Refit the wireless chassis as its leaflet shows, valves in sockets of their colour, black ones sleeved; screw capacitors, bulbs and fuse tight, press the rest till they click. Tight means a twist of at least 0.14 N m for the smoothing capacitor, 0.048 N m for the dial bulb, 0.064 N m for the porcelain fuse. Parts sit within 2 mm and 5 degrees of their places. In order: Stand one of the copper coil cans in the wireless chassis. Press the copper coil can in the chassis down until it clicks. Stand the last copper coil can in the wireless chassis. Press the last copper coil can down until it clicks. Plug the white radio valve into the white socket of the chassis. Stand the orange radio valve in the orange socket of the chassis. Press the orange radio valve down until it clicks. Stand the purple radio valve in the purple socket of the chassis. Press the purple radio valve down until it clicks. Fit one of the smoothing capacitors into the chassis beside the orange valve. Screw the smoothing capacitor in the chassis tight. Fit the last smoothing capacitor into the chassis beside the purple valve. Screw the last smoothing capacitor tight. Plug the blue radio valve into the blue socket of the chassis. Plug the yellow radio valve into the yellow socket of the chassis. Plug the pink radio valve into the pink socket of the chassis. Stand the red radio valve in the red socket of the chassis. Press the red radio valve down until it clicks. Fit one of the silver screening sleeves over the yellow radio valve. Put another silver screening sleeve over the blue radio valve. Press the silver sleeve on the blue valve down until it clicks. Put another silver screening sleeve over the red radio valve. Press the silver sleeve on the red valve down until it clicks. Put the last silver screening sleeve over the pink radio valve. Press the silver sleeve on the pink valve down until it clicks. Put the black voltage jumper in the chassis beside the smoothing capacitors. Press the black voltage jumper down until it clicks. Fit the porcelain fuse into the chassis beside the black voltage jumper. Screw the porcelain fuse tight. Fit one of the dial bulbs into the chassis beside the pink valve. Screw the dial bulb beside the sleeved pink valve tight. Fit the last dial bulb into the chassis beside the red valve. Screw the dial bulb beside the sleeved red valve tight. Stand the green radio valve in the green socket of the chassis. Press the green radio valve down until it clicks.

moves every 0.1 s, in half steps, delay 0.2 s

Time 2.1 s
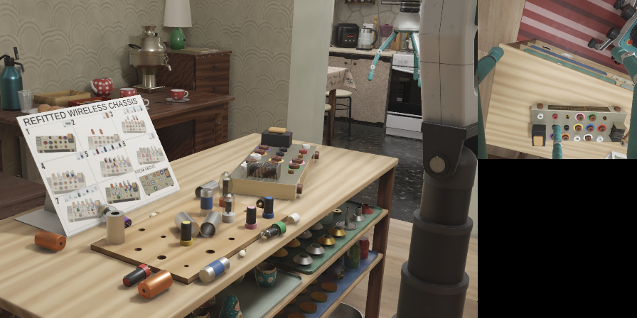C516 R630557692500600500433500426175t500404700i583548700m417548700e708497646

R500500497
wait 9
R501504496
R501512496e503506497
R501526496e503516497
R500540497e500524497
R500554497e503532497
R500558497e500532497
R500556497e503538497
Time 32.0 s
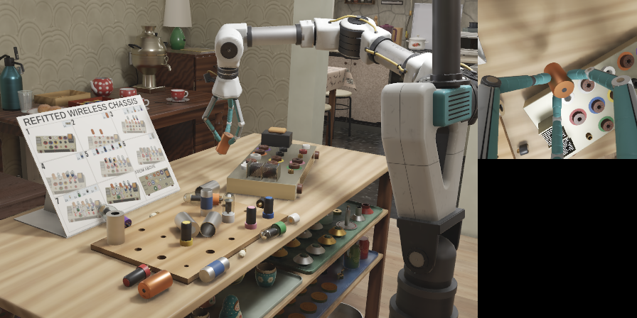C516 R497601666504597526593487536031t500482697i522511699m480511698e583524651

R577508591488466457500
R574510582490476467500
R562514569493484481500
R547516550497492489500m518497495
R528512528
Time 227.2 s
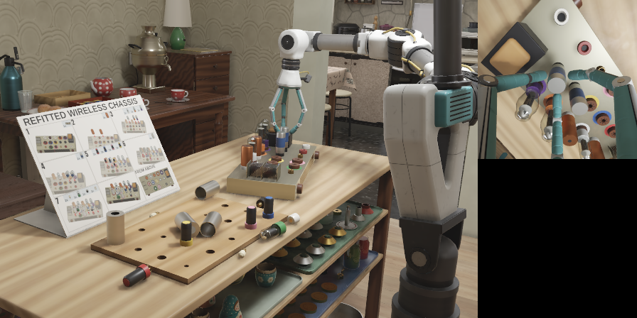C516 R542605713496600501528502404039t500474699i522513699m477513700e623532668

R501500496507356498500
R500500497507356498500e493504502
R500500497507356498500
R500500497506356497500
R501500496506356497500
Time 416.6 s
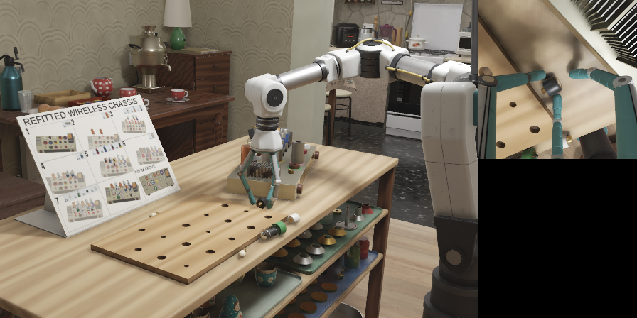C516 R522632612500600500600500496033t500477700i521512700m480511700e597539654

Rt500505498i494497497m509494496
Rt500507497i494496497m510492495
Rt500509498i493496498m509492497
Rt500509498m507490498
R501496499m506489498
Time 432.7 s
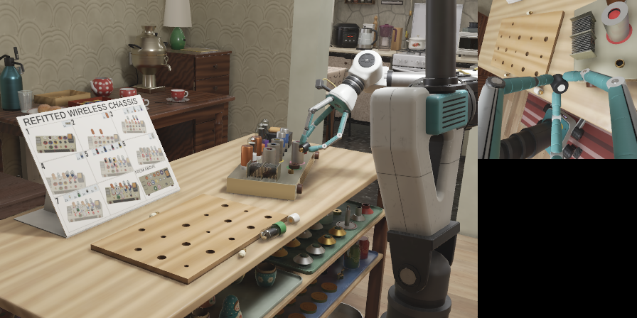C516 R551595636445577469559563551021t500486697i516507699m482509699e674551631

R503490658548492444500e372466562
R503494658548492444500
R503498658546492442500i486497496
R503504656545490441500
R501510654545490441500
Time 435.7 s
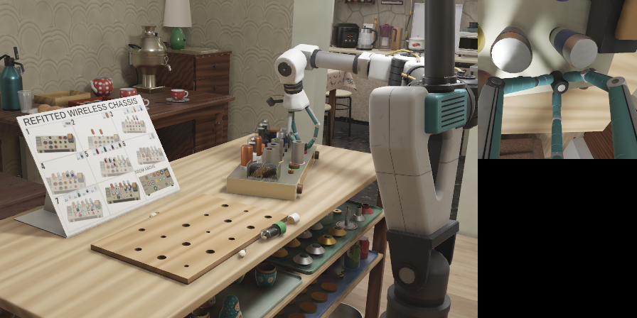C516 R557617708521595525563467570021t500486697i516508699m482509699e621547648

Rt500502500i493498498m508498498
Rt500499500i500500501m500499500
Ri501501500m499500500
Rt500498500i501501500m499501500
Rt500498500i501501499m499502500
Rt500497500i502501500m498502500
Rt500492501i504503500m496503500
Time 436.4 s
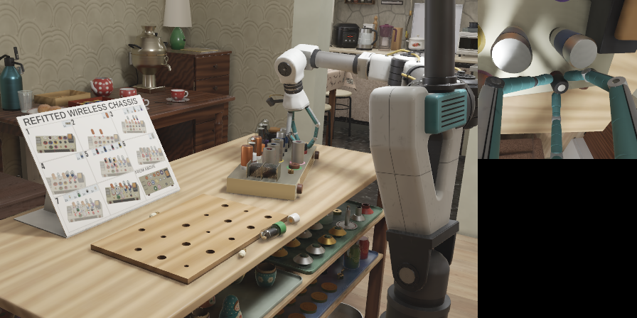C516 R557617708521595525563468570025t500485697i518509699m480510699e621547648

Rt500492501i504504500
Rt500493501m499501500
Rt500496501i502502500
R501500499497500503500i501501501
R504498501490500508500
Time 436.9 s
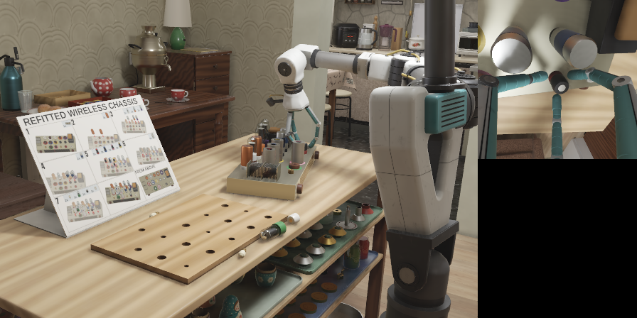C516 R557617708521595525563468570039t500475699i522513699m476513699e621547648

R507498504482500517500t500502500i498499500m502499500
R512498508474500523500t500510498i487493497m512494497
R513498509472500526500t500501500i498499499m501500500
R512498508473500524500t500508498i489494497m511494497
R510498507478498521500t500496502i504503502m496503502
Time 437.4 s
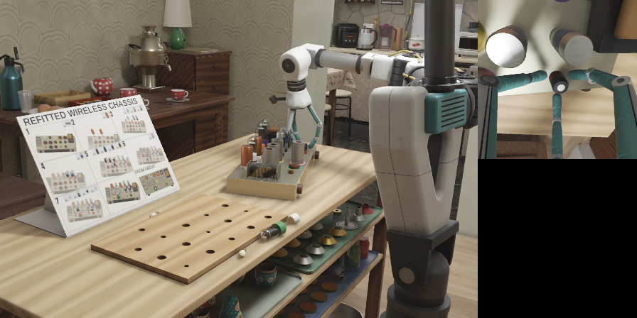C516 R558617709513598515566480573027t500480698i517510698m482510698e623548648

R507498504482500517500t500497501i504502502m497502502
R504500501489500512500i506504502m495504502
R503500500493500507500i502501500m498502500
Rm500501500
Rm501500500
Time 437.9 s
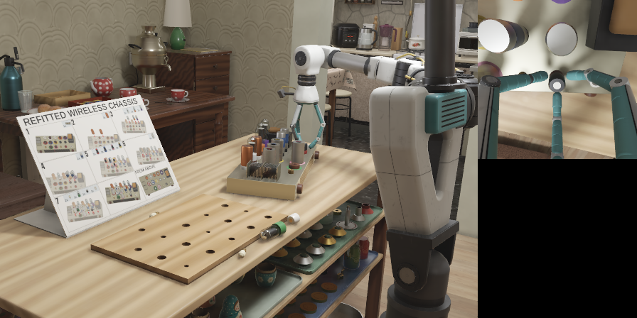C516 R558617710500600501567499574036t500476699i521512700m479512700e624550648

hold
hold
Rt500505500i495498500m505497500
hold
Rt500505500i496497500m504497500
Rt500504499i495497498m506496498
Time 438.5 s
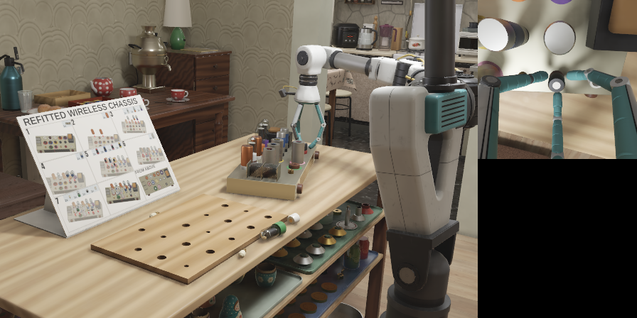C516 R558616710499600500567500575028t500480699i517511700m483510700e624550648

Rt500512496i485491494m516490494
hold
R500504497t500516494i480489492m521488491
R500512497t500521492i474485489m528484487
R501520496
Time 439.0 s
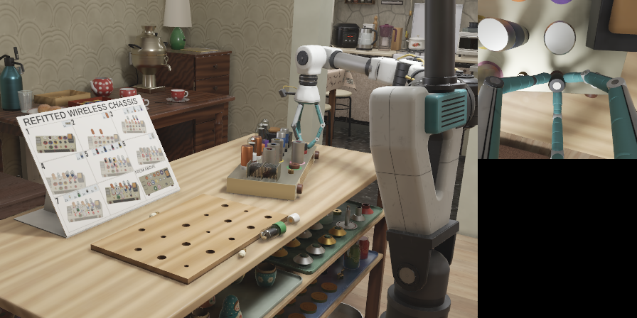C516 R558617710499600500567500575022t500483698i514509698m485509699e624550648

R501526496t500522492i472483487m530482486
R500528497t500525490i468481484m533479483
R500528497t500528489i465479482m537476480
Rt500529488i463478480m538476479
Rt500529488
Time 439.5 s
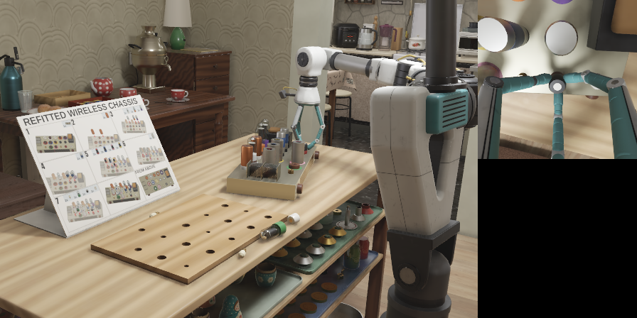C516 R558618709499600501567500574020t500484697i514509698m486510698e624551648

Ri463478481
hold
R501522499
R501516499
R501506499
R501498499
R501490499499500499500
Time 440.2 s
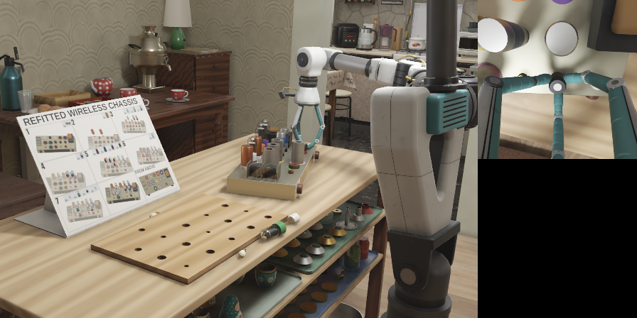C516 R558618709499600501567500574020t500484697i513509698m486510698e624551648

hold
hold
R501492496
hold
hold
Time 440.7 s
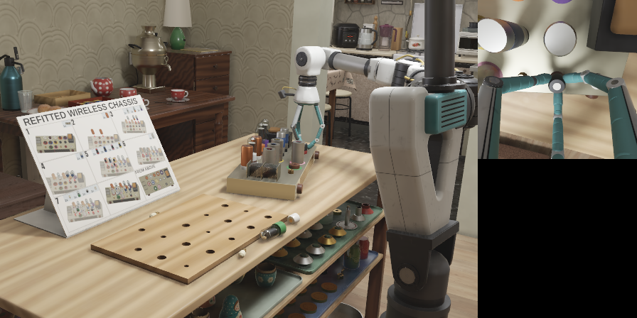C516 R558617710500600499567500575020t500484697i514508698m486509698e624550648

R501496496i464479481m538477480
R500500497t500522492i473484488m529483487
Rt500508498i490494497m510494497
Rt500499500i501500500m499500500
R500502497t500499500i501501500m499500500
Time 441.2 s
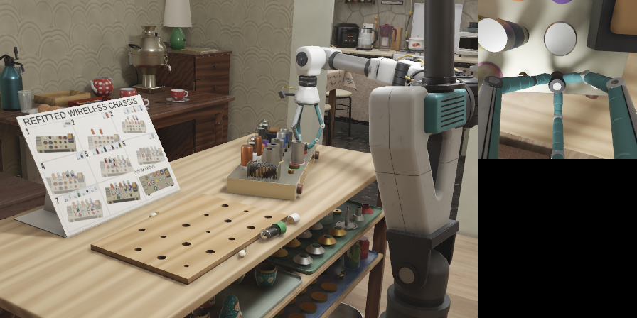C516 R558617710500600500567500575020t500483698i514508698m486510699e624550648

Rt500499500i501501500m499501500
R501502496t500499500i502501500m499501500
Rt500497499m498501499
hold
Rt500498500i503502500m497501500
Rt500498502i504502501
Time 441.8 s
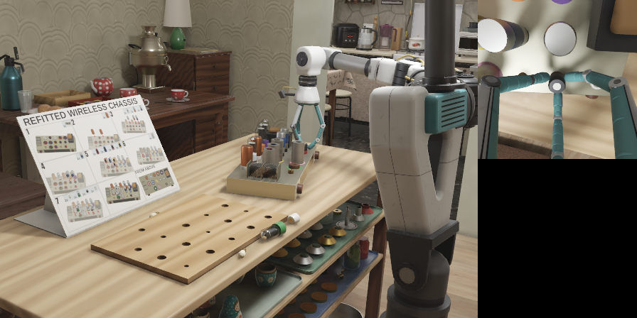C516 R558617710500600500567500575029t500479697i517510699m482512698e624550648

R500496497t500498502m497501501
R500480497t500498501
R501454496
R500424492t500499500i501501500
R499402486e491452498
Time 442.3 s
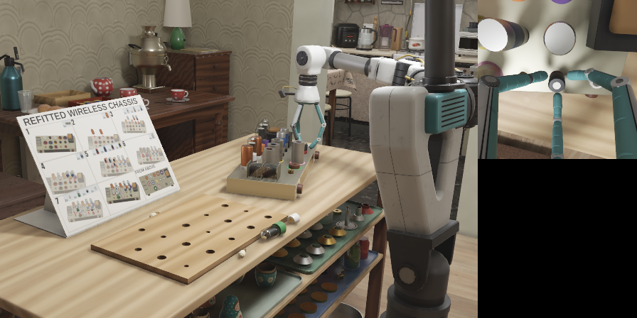C516 R558615710500600500567501574036t500476699i521512699m479513699e624549648

R497402473501498499500
R496416453501496499500
R493442421500490500500
R488468390500480500500t500498500i501500500m499500500
R485488361499466499500
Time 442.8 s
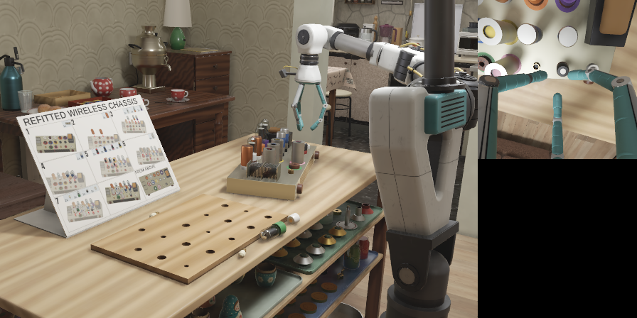C516 R558597704500600500565500576037t500475699i522513699m479513699e626542647

R482500341499452499500i502501500m498501500
R480508331499440499500
R481512327497432500500t500499500m498501500
R482514325497426500500
R481514324497426500500t500498500i501501500m499501500e513506498
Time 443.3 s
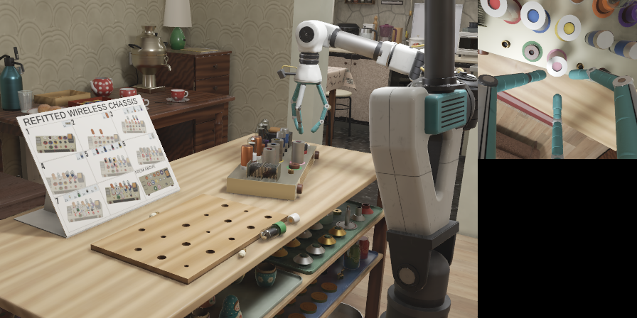C516 R554596677500600501542499591041t500473699i523514700m477513699e636543646

R481516324497426500500e503502500
R481516324499426499500t500498500i502501500m499501500e487500502
R479518325497426500500e475500504
R479518325497424500500t500499500m498501500
R481520327497426500500t500499500
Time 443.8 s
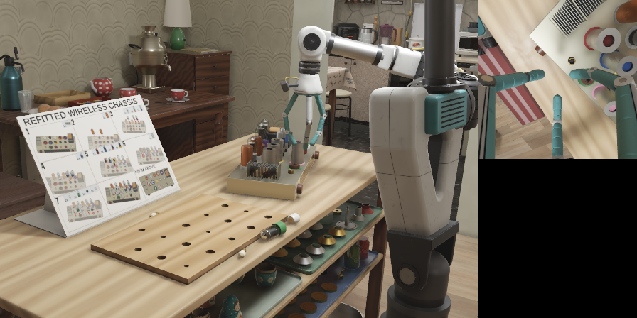C516 R550599639499600501487499599046t500471699i525515700m475515699e637545646

R481522327499426499500t500499500i501501500
R481526327499426499500t500499500
R481530330499428499500e402500504
R483540342499438499500e402502501
R487552359497448500500t500499500i501500500m499500500
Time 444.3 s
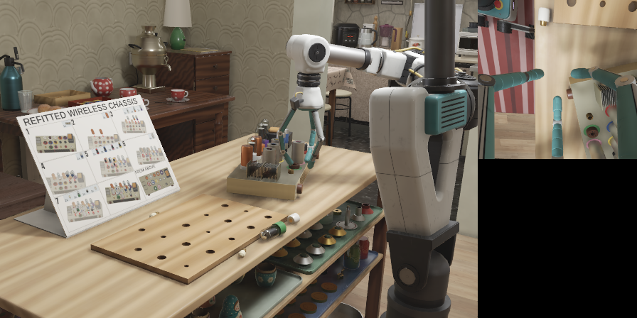C516 R546604605500600501439499579049t500469699i526516700m474515699e621545648

R490568391497462500500
R493580424497474500500
R496578456
R499568477
R499544489500498500500
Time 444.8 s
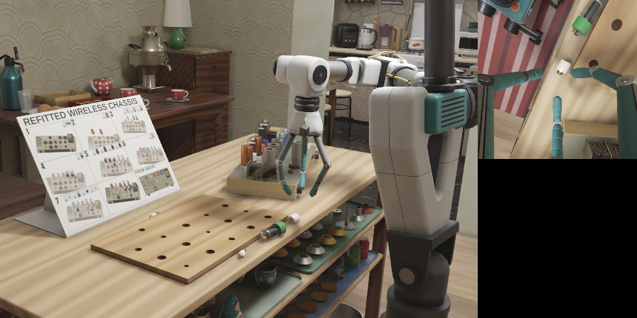C516 R544617584500600500420500560050t500468699i527516700m473515699e605550647

R500524494
hold
hold
hold
R499516499500498500500
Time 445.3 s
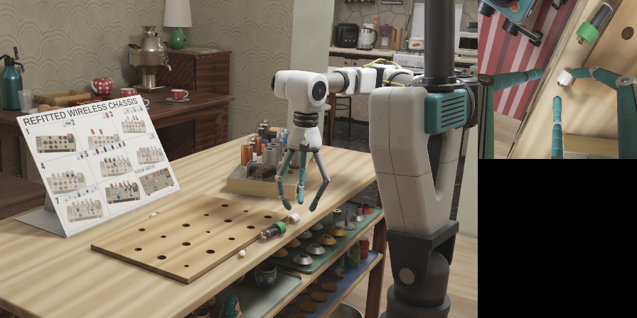C516 R543622583500600500420500560050t500468699i527516700m473515699e604553647

R497532500500496500500
R496544502
R497546500500496500500
R499542499
R500534497
R500522497
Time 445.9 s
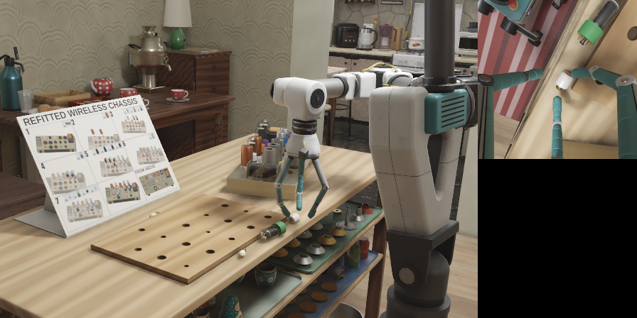C516 R543629583500600500418500558050t500468699i527516700m473515699e604557646

hold
hold
hold
Rt500505500i495497500m505497500
Rt500511500i490494500m510495500
Rt500507500i495497500m505497500
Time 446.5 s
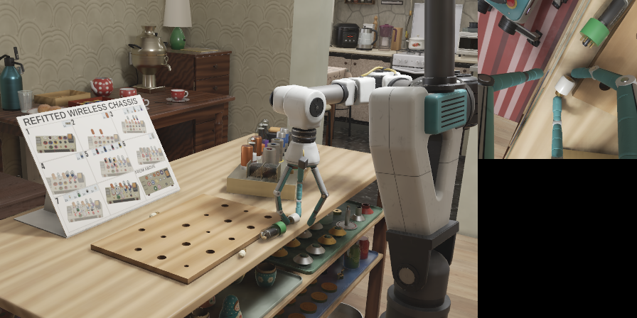C516 R543632583500600500418500557050t500468699i527516700m473515699e605559646

Rt500504499i494497498m506497498
Rt500504498i490495496m510495496
Rt500507497i486493495m514493495
Rt500506498
Rm513496497
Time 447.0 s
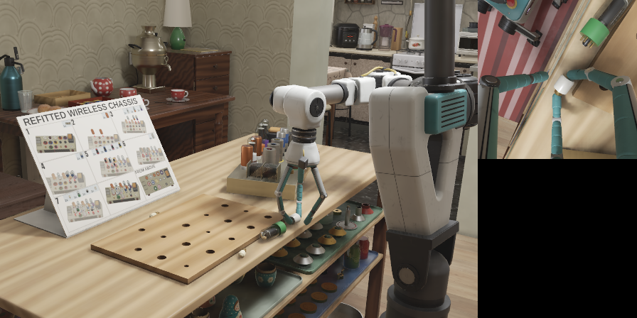C516 R543632583500600500418500557032t500480698i521509699m479510698e605559646

hold
hold
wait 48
R500496497
R500486497
R500472497
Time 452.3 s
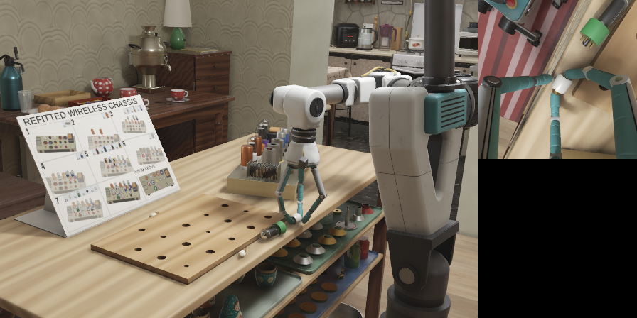C516 R543632583500600500418500557027t500484696i521507698m479507698e605559646

R500458497
R500450497e507464504
R501450499
R501460499
R501476496
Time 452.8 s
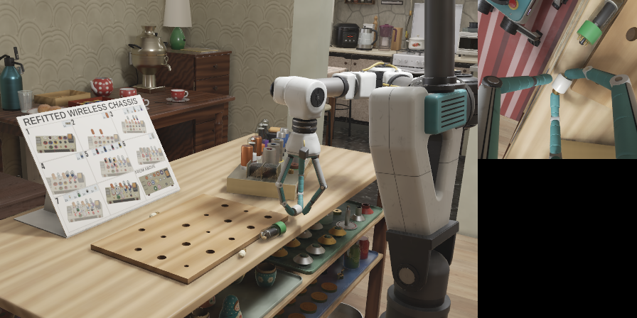C516 R543624583500600500418500557027t500484696i521507698m479507698e604554647

R500490497
hold
hold
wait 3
B500499500
B501497500
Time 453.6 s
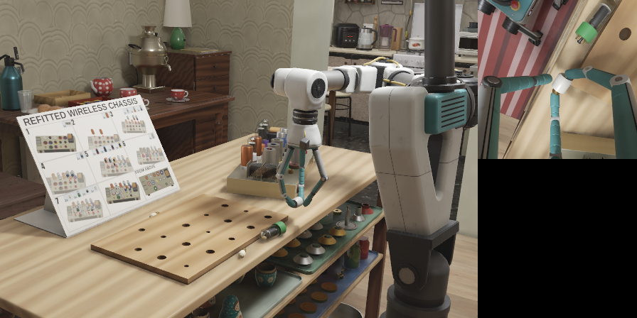C516 R543621583500600500418500557027t500484696i521507698m479507698e604552647

B502494500
B502493500
B502492500
B502491500
B503490500
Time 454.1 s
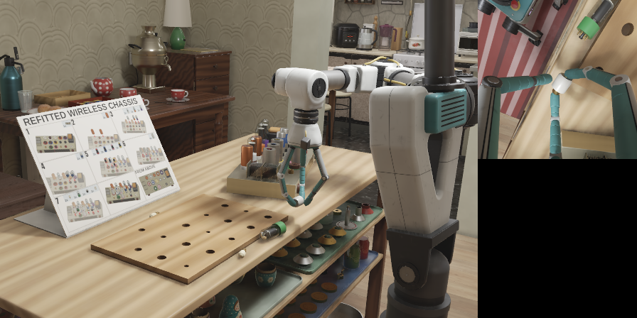C516 R544621586500600500418500557027t500484696i521507698m479507698e606552649

B503490500
B503490500
B502490500
B502491500
B502491500
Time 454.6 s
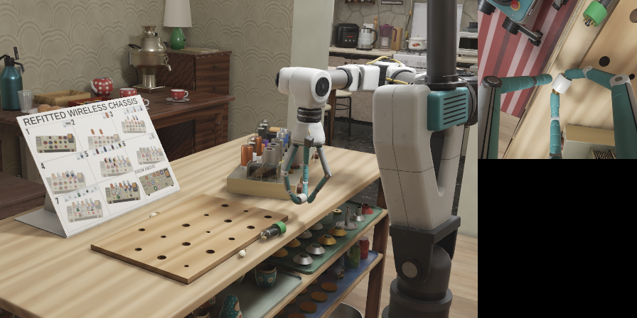C516 R547621591500600500418500557027t500484696i521507698m479507698e608552654

B502492500
B502493500
B502495500
B501496500
hold
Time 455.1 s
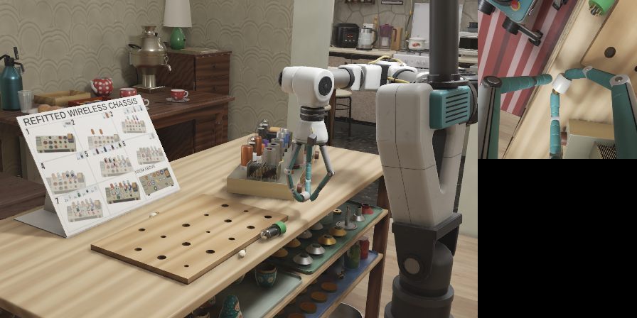C516 R549621594500600500418500557027t500484696i521507698m479507698e610552658

hold
hold
hold
hold
hold
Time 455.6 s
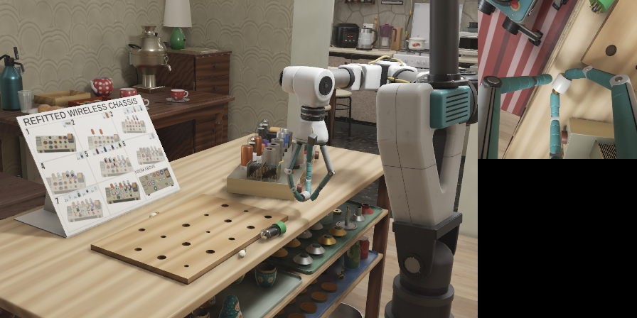C516 R549621595500600500418500557027t500484696i521507698m479507698e610552658

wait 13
R500496500500510500500
R499490501500522500500
R499488504500538500500
R497490506500550500500
R498494509501562499500
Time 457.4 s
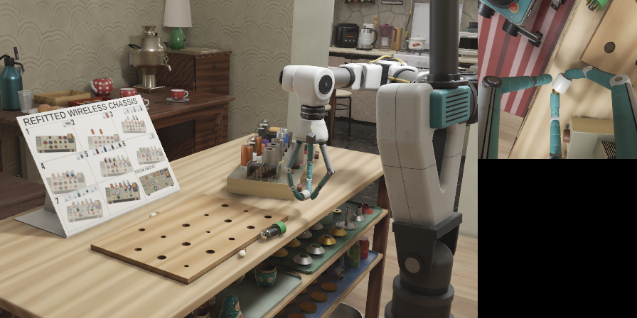C516 R549620595500600500424500565027t500484696i521507698m479507698e611552658

R498498509501570499500
R498500509501574499500
R498502509501576501500
R498504509501576501500e513492501
R498504509501576501500e513490501
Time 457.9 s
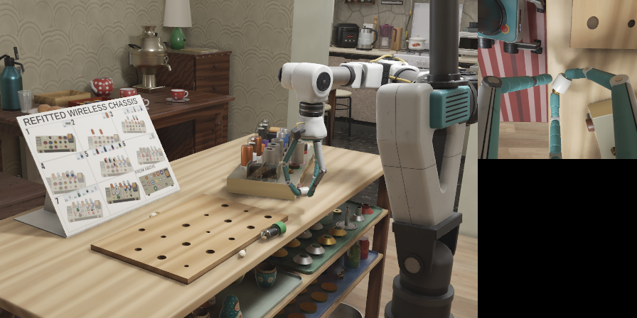C516 R548619597501600500462500592027t500484696i521507698m479507698e612552658

R496504507501576499500
R496504507500576500500
R496504507500576500500
R498504509501578501500
R498504509503578500500
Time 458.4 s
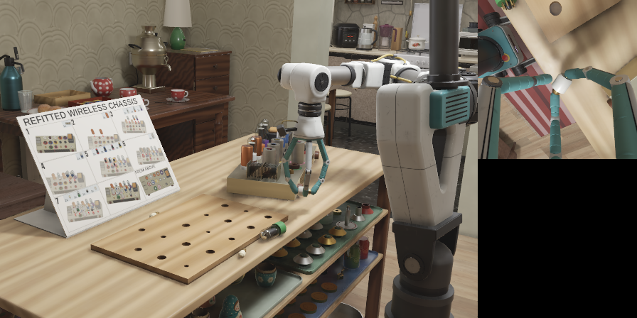C516 R548620599501600500514500599027t500484696i521507698m479507698e613551658

R498504509503578500500
R497506506501576499500e511494502
R497506506500576500500
R499506507500576500500
R498506509501576501500
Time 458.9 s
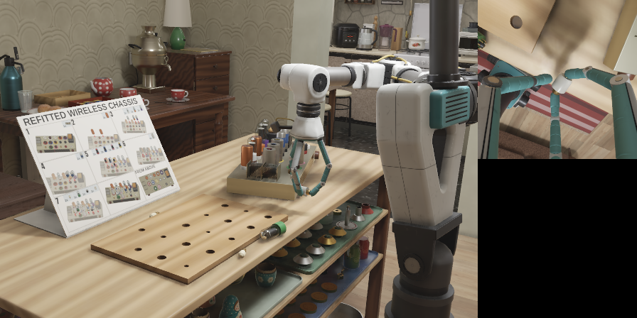C516 R547620601501600500563499577027t500484696i521507698m479507698e614551658

R498506509503576500500
R497506506503576500500
R499508504503578500500
R499508504501578501500
R497508506501578501500e511496502
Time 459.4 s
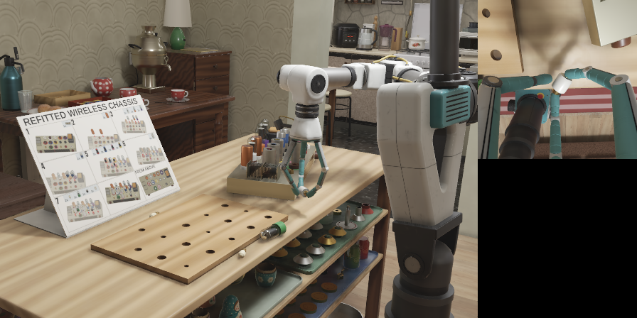C516 R547621603501600501594499534027t500484696i521507698m479507698e615552658

R497508506501576501500e510494501
R497508506500576500500
R497510506501576499500
R497510506501576499500
R497512506503576500500
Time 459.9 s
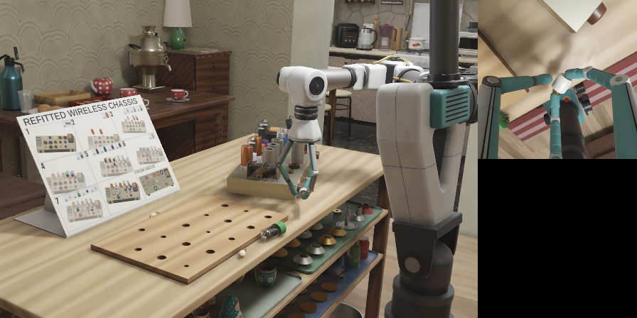C516 R546623605501600501598499481027t500484696i521507698m479507698e616552659

R499512504501572501500
R499512504501570501500
R499514504501562501500
R499518504503554500500e509500502
R500528503501538499500e507502501
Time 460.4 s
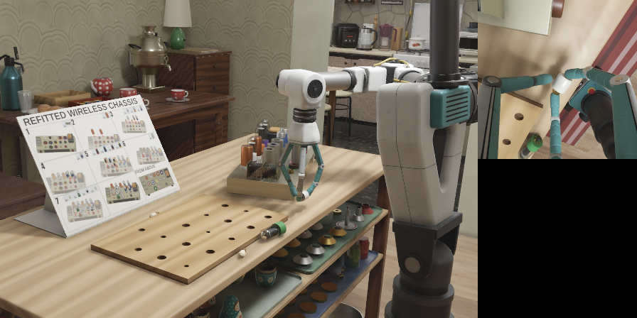C516 R546625607501600501577500436027t500484696i521507698m479507698e616554659

R500536500500524500500
R499536499
R500532497
R501522499
hold
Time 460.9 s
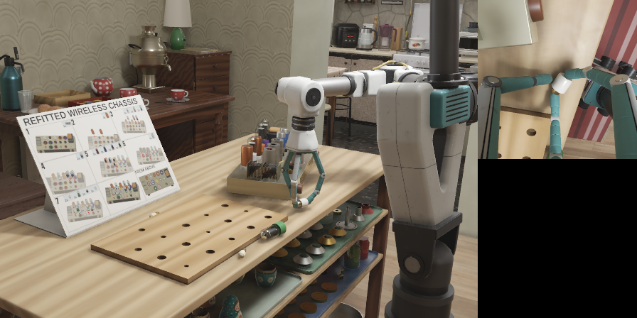C516 R546631607501600501564500423027t500484696i521507698m479507698e616556658

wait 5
R501502499
hold
hold
hold
hold
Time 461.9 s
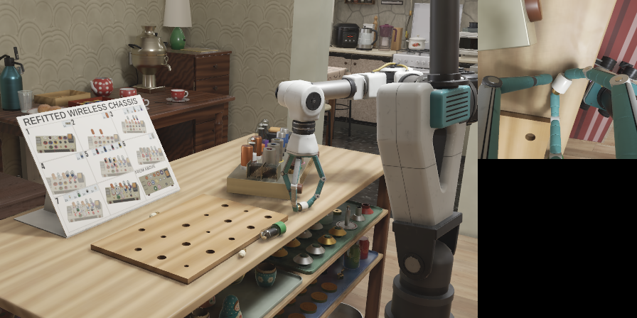C516 R546632608501600501564500423027t500484696i521507698m479507698e617557658

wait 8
Ri488498497m512498497
Rt500495502i493501499m506501499
Rt500488503i502506501m498506501
Rt500485503i506508501m494509501
Ri507508501m493508501
hold
Ri502501500m498501500
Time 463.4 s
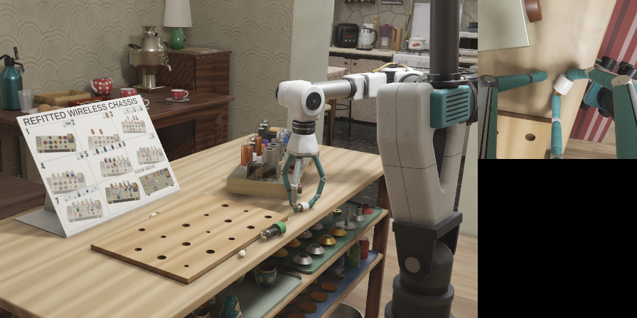C516 R546633608501600501564500423044t500471699i524514699m476514699e617557658

hold
R500494497
R500476497
R500460497501498501500t500502500i499499500m501499500
R503452500499492504500t500506499i493496499m507496499
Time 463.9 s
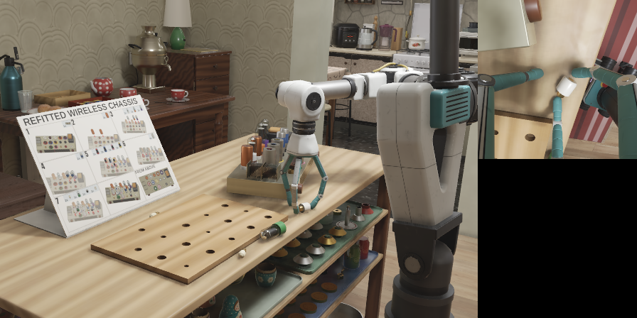C516 R546632608501600501564500423051t500468700i528516699m472516699e617556658

R504458501493482510500t500501500i498499500m502499500
R507470501488470516500
R509482502486462525500t500498501
R509490502483454531500
R509492502484450536500t500502500i498499500m502499500
